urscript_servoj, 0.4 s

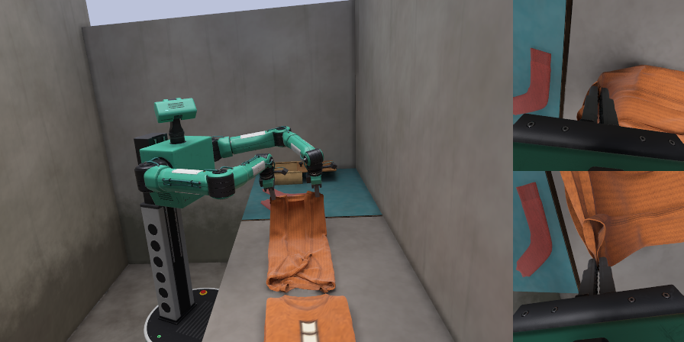R joints 92 8 -91 101 88 -72 74, 483 147 199, 4 29 -96, 34 -90 -26, 4. L joints 98 30 -102 79 -90 97 -111, 682 229 202, -4 26 -96, 36 -90 -26, 4. Torso joints 637. Base. Camera 1229 -1403 840, -45 85 -28, 89 45 -8
servoj([1.6035, 0.1380, -1.5959, 1.7626, 1.5334, -1.2494, 1.2886]) # right
rq_move(245) # right
servoj([1.7122, 0.5232, -1.7775, 1.3793, -1.5764, 1.6867, -1.9365]) # left
rq_move(245) # left
set_torso([0.637])
set_base([0.000, 0.000, 0.0000])

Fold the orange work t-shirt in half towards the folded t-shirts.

servoj([1.6007, 0.1474, -1.5948, 1.7657, 1.5347, -1.2464, 1.2825]) # right
rq_move(254) # right
servoj([1.7119, 0.5120, -1.7780, 1.3702, -1.5756, 1.6908, -1.9352]) # left
rq_move(254) # left
set_base([0.011, -0.022, 0.0020])
